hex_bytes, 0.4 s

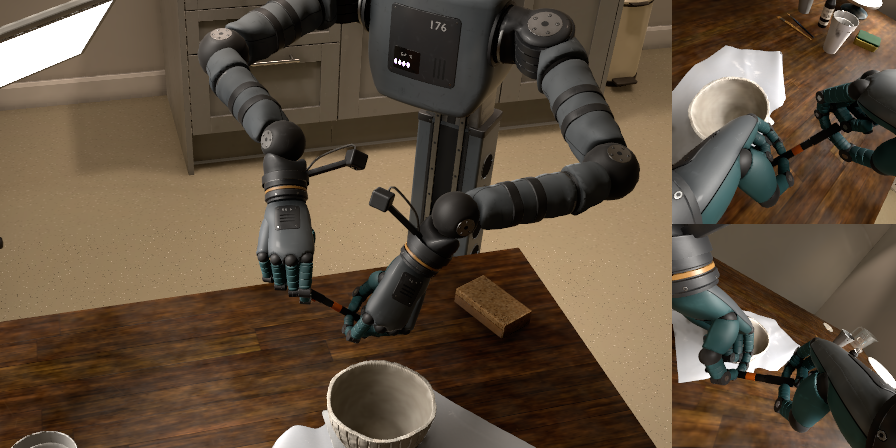R -12 873 1025, 11 97 -21, 0 -21 -98, 0, tips 16 35 106, 19 55 108, 5 40 70, -10 43 56, -20 38 54. L 49 911 1033, -53 73 43, 20 -38 90, 0, tips 17 -37 105, 19 -56 107, 6 -44 65, -9 -40 59, -20 -38 54. Camera 1012, 2 59 81, 100 -4 0

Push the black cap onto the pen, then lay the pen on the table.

8397F18297E380182AFFF80080080080080080080080080080080080080080080084E8027FF8137F3754FE6800800800800800800800800800800800800800800800
